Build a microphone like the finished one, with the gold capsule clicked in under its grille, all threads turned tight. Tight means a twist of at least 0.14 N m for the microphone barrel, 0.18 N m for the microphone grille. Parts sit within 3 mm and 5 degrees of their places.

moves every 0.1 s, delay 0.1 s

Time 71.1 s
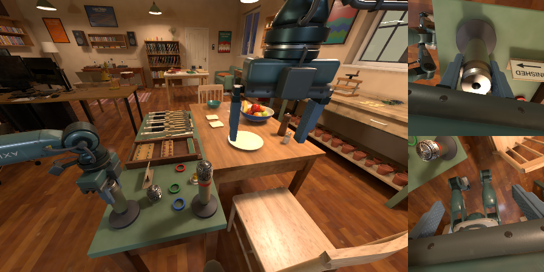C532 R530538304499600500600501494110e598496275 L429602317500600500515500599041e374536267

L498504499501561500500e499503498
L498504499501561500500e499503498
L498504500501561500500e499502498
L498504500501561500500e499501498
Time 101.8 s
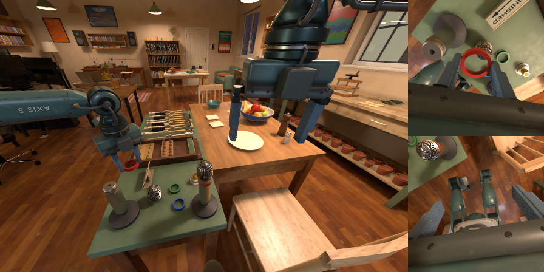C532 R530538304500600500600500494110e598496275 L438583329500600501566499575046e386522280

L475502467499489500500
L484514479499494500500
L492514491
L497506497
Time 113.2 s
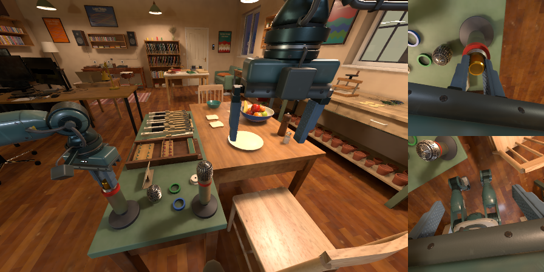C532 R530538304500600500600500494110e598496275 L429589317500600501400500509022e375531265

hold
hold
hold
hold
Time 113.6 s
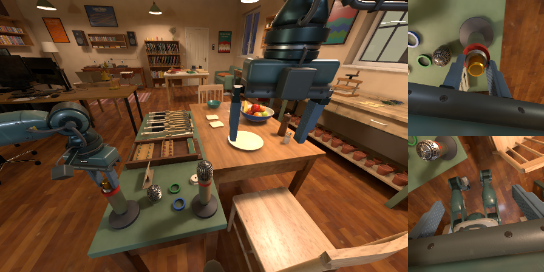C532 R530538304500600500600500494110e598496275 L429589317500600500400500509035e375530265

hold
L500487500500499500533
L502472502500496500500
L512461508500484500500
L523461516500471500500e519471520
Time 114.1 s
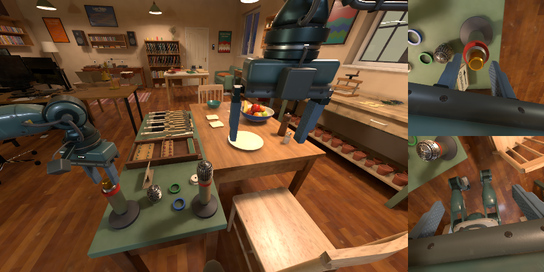C532 R530538304500600500600500494110e598496275 L429584317500600500400500506050e375529265

L536479525500464500500e528469531
L542505529500462500500e534476538
L538531527500461499500e531490537
L528549520500461499500e524502530
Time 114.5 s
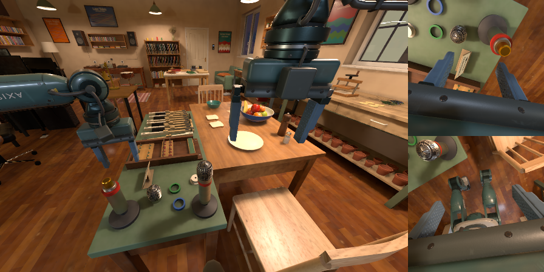C532 R530538304500600500600500494110e598496275 L442575326499600500408500460068e386518278

L517558513500462499500
L511560508500464500500
L505552504501471500500
L502541502501481500500e502522511
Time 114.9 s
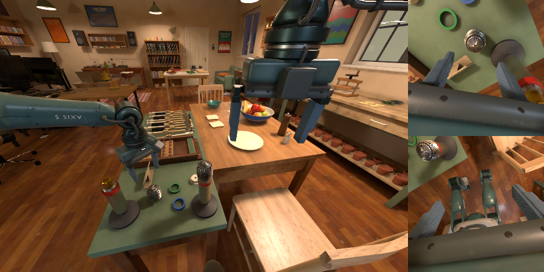C532 R530538304500600500600500494110e598496275 L452600333500600499447499415068e395522291

L501523500500490499500e499518506
L500508500e497510501
Le498502499
hold
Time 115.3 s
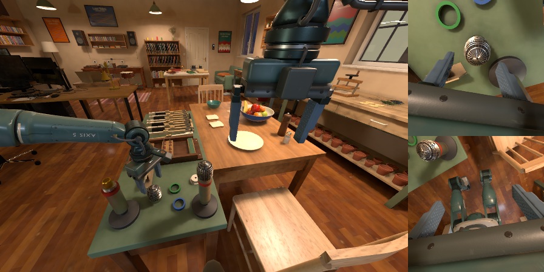C532 R530538304500600500600500494110e598496275 L452608333500600500459500409068e395527292

L500502500
L499510499
L499519498
L499527499
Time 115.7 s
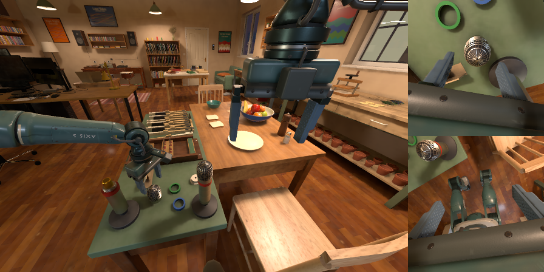C532 R530538304500600500600500494110e598496275 L452611333500600500459500409068e395529293

L500530500
L500528500
L500522500
L500515500e501512503
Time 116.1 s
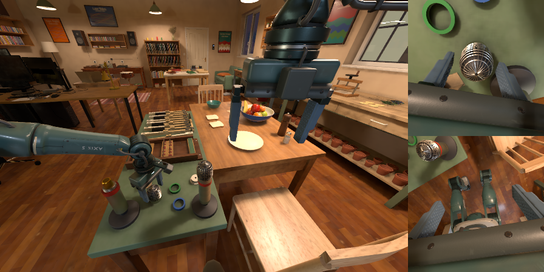C532 R530538304500600500600500494110e598496275 L452623332500600499458500409068e396534295

L500508500501500500460e499512501
L500503500501500500460
L500501500500500500460
L500500500500500500460
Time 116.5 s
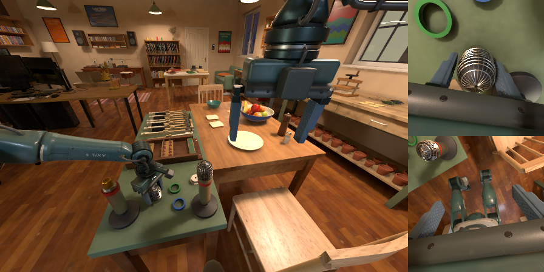C532 R530538304500600500600500494110e598496275 L452626332500600500459500409053e396537295

L500500500500500500490
L500500500500500500490
L500500500500500500490
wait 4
L500488500500497500500
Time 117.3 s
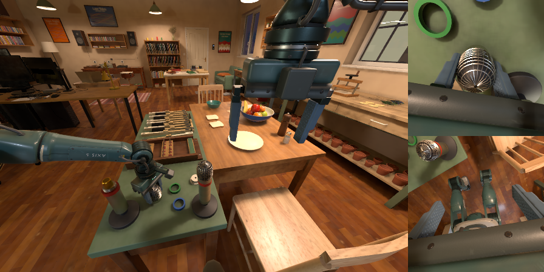C532 R530538304500600500600500494110e598496275 L452626333500600500459500409050e396537295

L500474500500494500500
L500459499500489500500
L498450498499484500500
L496444497499481500500
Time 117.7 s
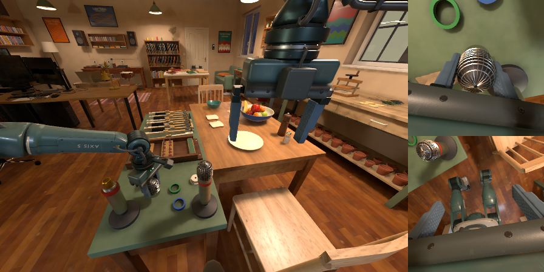C532 R530538304500600500600500494110e598496275 L452613332500600501470501405050e394533293

L494443495500480500500
L490443492500479500500e490477481
L486444490499479500500e488479478
L480449486499480500500e485486475
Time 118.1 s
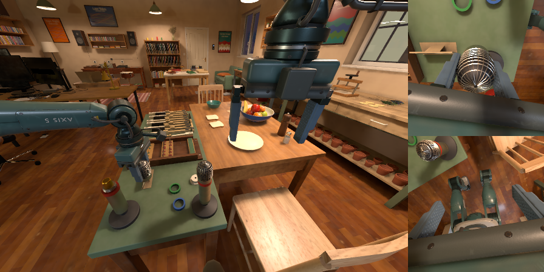C532 R530538304500600500600500494110e598496275 L447586330500600501503500400050e388522284

L473455482499480500500e481492470
L466470477500480500500
L463488475500483500500
L470503481499488500500
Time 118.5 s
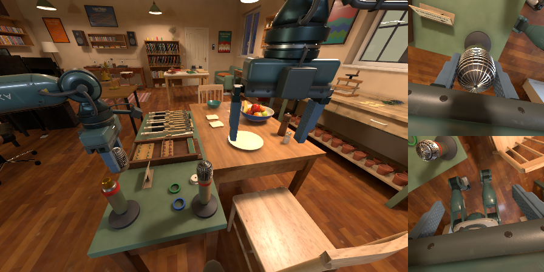C532 R530538304500600500600500494110e598496275 L436573322500600501528501404050e382521273

L480511488499493500500
L491509494
L497504498
hold
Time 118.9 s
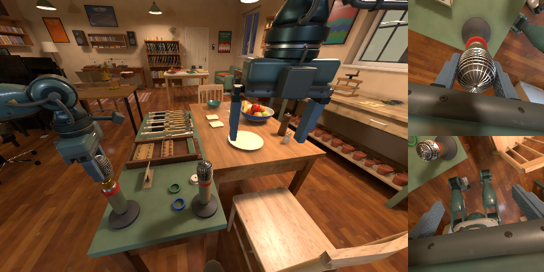C532 R530538304500600500600500494110e598496275 L429576317500600500537500407050e375527265

hold
L499506499
L499511497
L499515498
L500516500
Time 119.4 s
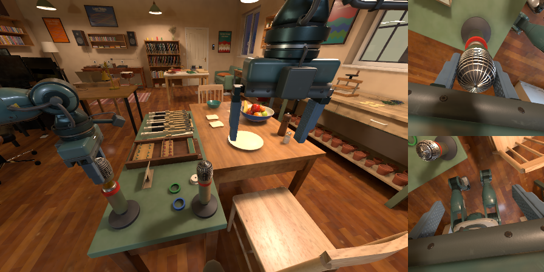C532 R530538304500600500600500494110e598496275 L429579316500600500537500407050e375528264

L500515500
L500512500
L500509500
L500507500
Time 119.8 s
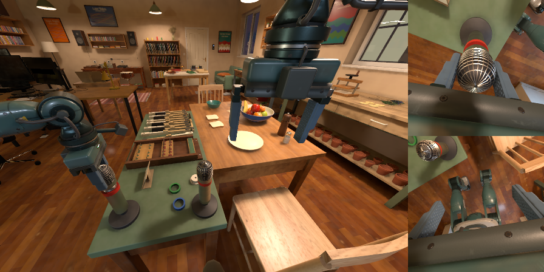C532 R530538304500600500600500494110e598496275 L429584316500600500537500407050e374530264

L500505500
L500504500
hold
hold
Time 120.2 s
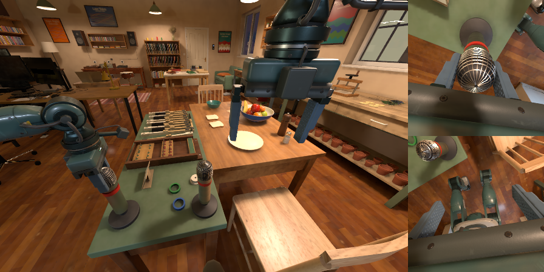C532 R530538304500600500600500494110e598496275 L429586317500600500537500407050e374530265

hold
L500504500500524500500e500499500
L500504500500549500500
L500504500500560500500
L500504500501561500500
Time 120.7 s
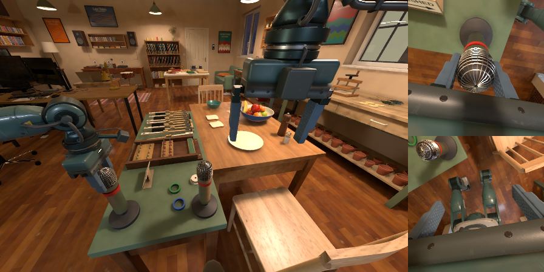C532 R530538304500600500600500494110e598496275 L429586317500600500504500400050e374530265

L499504500501562500500e499501498
L499504500501562500500
L499504500501561500500
L499504500501562500500
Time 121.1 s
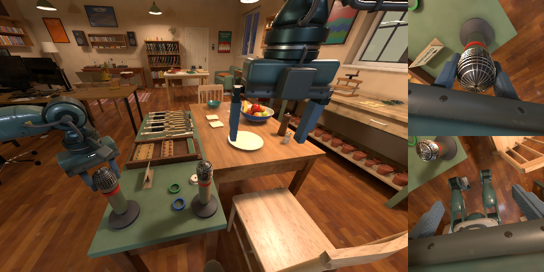C532 R530538304499600500600501494110e598496275 L429586317500600499419500441050e374531265

L499504500501562500500e499502499
L499504500501561500500e499500498
L499504500501561500500
L499504500501562500500
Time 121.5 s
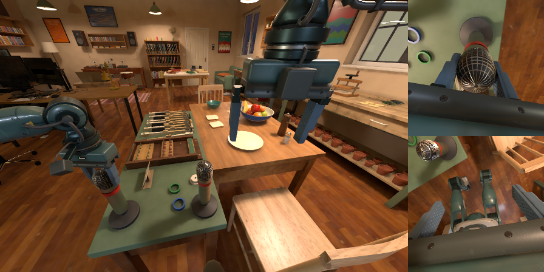C532 R530538304500600500600500494110e598496275 L429586317500600500403500525050e374531265

L499504500500562500500
L499504500500561500500e500501500
L499504500500562501500e499500499
L499504500501562501500e500501500
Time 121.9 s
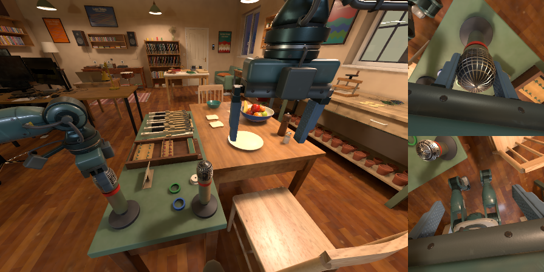C532 R530538304500600500600500494110e598496275 L429586317500600500448500585050e374532266

L499504500501562500500e500502500
L499504500501562501500
L499504500501562501500
L499504501501562500500
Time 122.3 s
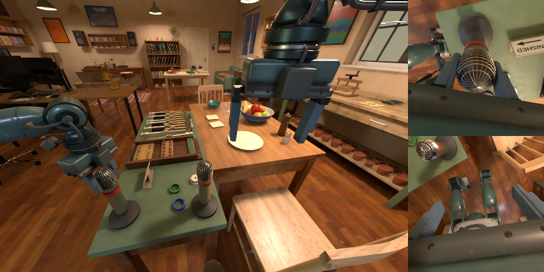C532 R530538304500600500600500494110e598496275 L429587317500600500544500590050e374533266

L499504501501561500500
L499504501501561500500e499502499
L500504501501562500500e499499498
L500504501501562500500e499502499
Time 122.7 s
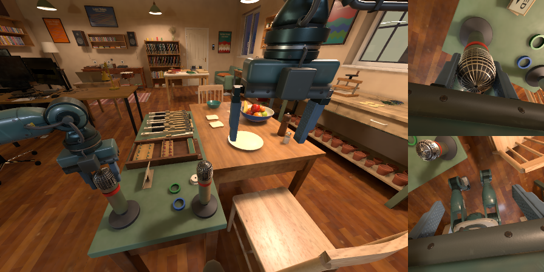C532 R530538304500600500600500494110e598496275 L429587317500600500597501523050e374533266

L500502500501561499500e500502499
L500501500500558499500
L500500500500538500500
hold
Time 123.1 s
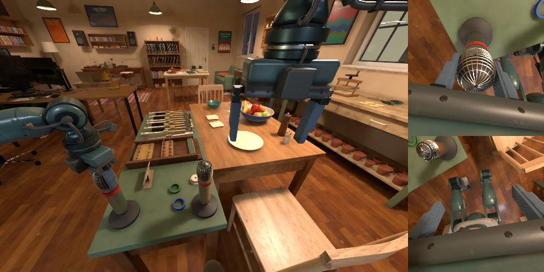C532 R530538304500600500600500494110e598496275 L429586316500600500583500445050e374534266

hold
hold
L500500500500500499510
hold
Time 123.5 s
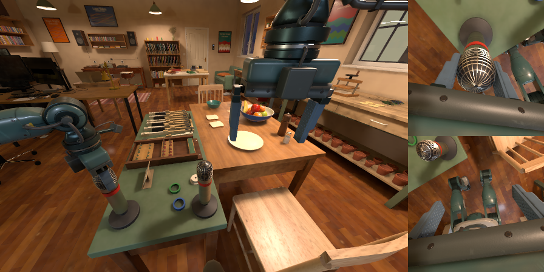C532 R530538304500600500600500494110e598496275 L429587316500600500580500440050e374534266

hold
hold
L500500500500487500500
L500500500500463500500
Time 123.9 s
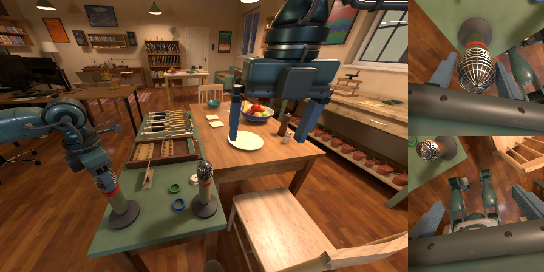C532 R530538304500600500600500494110e598496275 L429586316500600500584500446060e374534265

L500500500500446500500
L500500500499439500500e500498500
L500500500499439500500
L500500501500438500500e501496500
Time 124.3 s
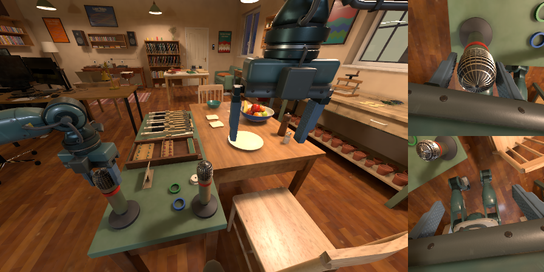C532 R530538304500600500600500494110e598496275 L429587316500600500597500525060e374534266

L500501500500438500500
L500500500500439499500
L500500500500439499500
L500500500500438500500e501495500
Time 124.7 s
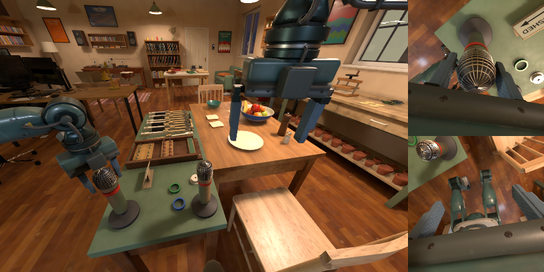C532 R530538304500600500600500494110e598496275 L429586317500600500541500591060e374533265

L500500500499439500500
L500500500500439500500
L500501500500438500500
L500500500500438500500
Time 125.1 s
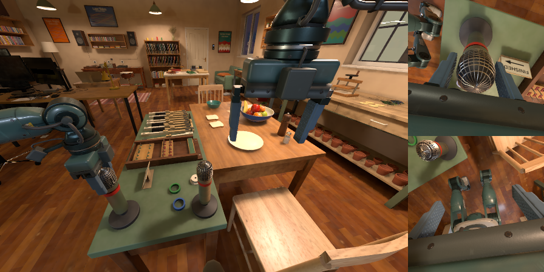C532 R530538304500600500600500494110e598496275 L429587316500600500455500589060e374533265

L500499500500438499500e500496498
L500500500500438499500
L500500500499439500500
L500500500499438500500
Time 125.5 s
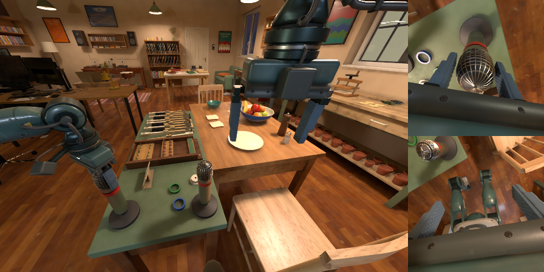C532 R530538304500600500600500494110e598496275 L429587316500600500402500520060e374532265

L500500500500438500500e500497499
L500500500500438500500
L500500500500439500500
L500500500500438499500
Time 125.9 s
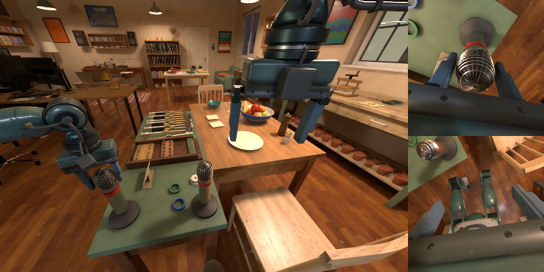C532 R530538304500600500600500494110e598496275 L429587317500600500423500436060e374531265

L500500500500438499500e500497498
L500500500499438500500
L500500500499439500500
L500500500499439500500
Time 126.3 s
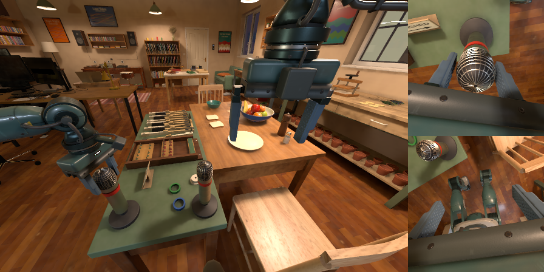C532 R530538304500600500600500494110e598496275 L429587317500600500490500400060e374530265

L500500500500451500460
L500500500500475500460
L500500500500493500460
L500500500500499500460
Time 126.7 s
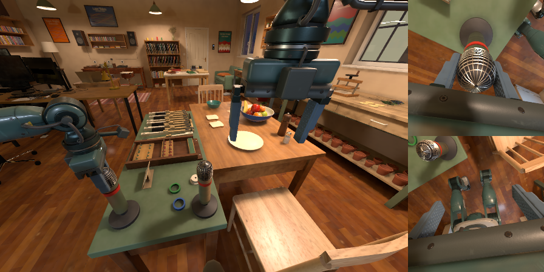C532 R530538304500600500600500494110e598496275 L429587316500600500544500410051e374530265

L500500500500500500490e500496499
L500500500500501500490
L500501500500514500490
L500503500500537500500
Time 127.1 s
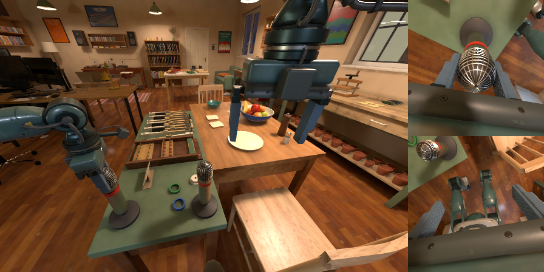C532 R530538304500600500600500494110e598496275 L429587316500600500543500410050e375530265

L500504500500555500500
L500504500500561500500e500502500
L500504500500562500500e500501500
L500504500500562500500e499503500
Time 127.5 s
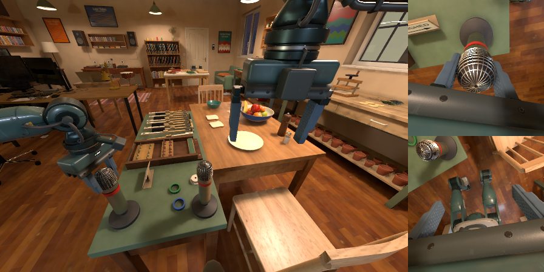C532 R530538304500600500600500494110e598496275 L429587317500600500468500405050e374530265

L500504500501563500500e499502499
L500504500501563500500
L500504500501562500500
L500504500501563500500
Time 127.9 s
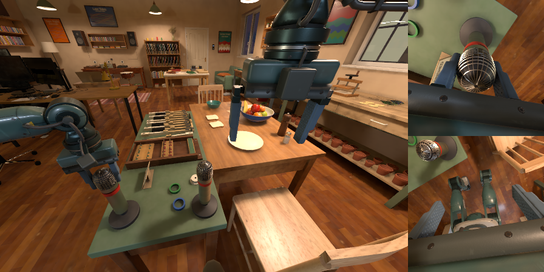C532 R530538304500600500600500494110e598496275 L429587317500600500403500477050e374531265

L500504500501562500500e499502499
L499504499501562500500e499502498
L499504499500563500500e499503499
L499504499500563500500e499503499
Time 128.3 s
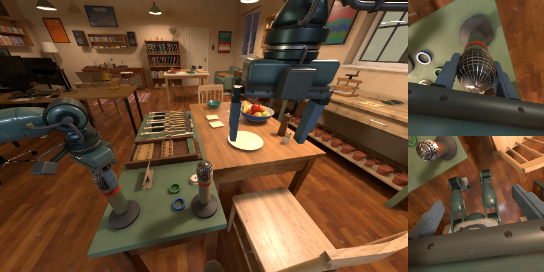C532 R530538304500600500600500494110e598496275 L429587317500600500415500552050e374532265

L499504500500562500500e499501499
L499504500500563500500
L499504500501563500500
L499504500501563500500
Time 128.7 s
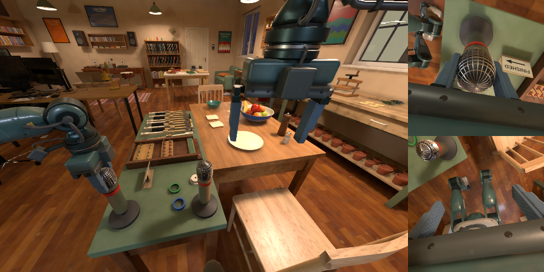C532 R530538304500600500600500494110e598496275 L429587317500600500499500600050e374532266

L499504500501562500500e499503499
L499504500501563500500e499502499
L499504501501563500500e499501499
L499504501501563500500e499502499
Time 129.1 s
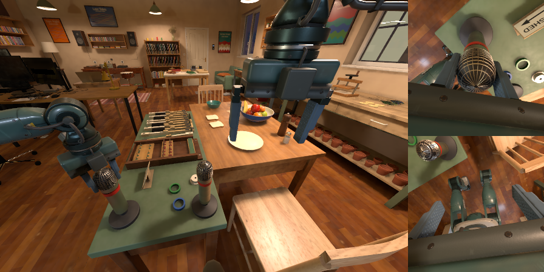C532 R530538304500600500600500494110e598496275 L429587316500600499571501571050e374533266

L499504501501562500500e499503499
L499504501501562500500e499503499
L499503501501562499500e499502498
L500501501501562499500
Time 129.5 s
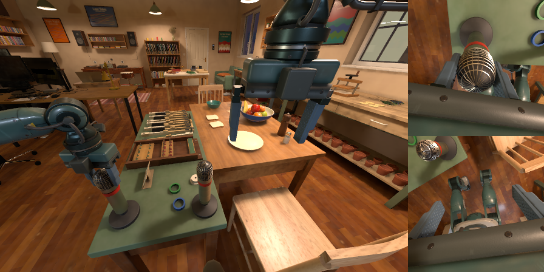C532 R530538304500600500600500494110e598496275 L429587317499600499598500479050e374533266

L500500501501550499500
L500500501501525499500
hold
hold
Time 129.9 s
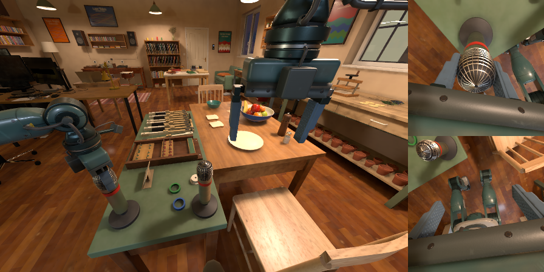C532 R530538304500600500600500494110e598496275 L429587316500600500579500439050e374534266

L500500501500500499510
L500500500500500499509
hold
hold
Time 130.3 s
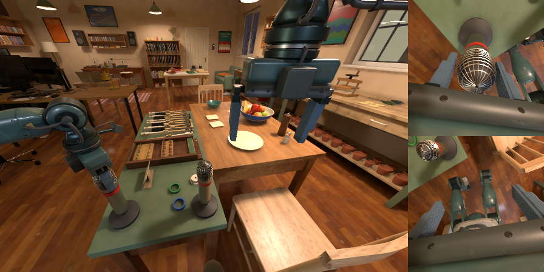C532 R530538304500600500600500494110e598496275 L429587316500600500579500439059e374534266

L500500500500496500500
L500500500500476500500
L500500500500453500500
L500500500500441500500e501496500
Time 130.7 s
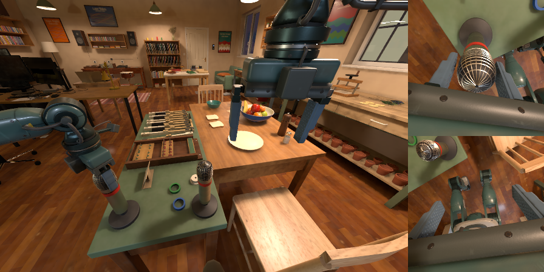C532 R530538304500600500600500494110e598496275 L429587316500600500591500459059e374534265

L500501500499438500500
L500500500499437500500
L500500500500439500500
L500500500500438500500e500497499
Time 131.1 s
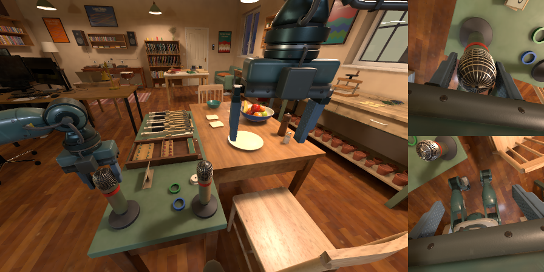C532 R530538304500600500600500494110e598496275 L429587316500600500584500554059e374534266

L500500500500438499500
L500500501500438499500
L500500500500438500500
L500500500499438500500e500498500
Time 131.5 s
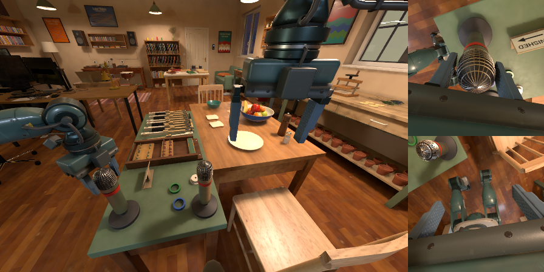C532 R530538304500600500600500494110e598496275 L429587317500600500510500599059e374533265

L500500500499438500500
L500500500500437500500e500496499
L500500500500438500500
L500500500500439500500
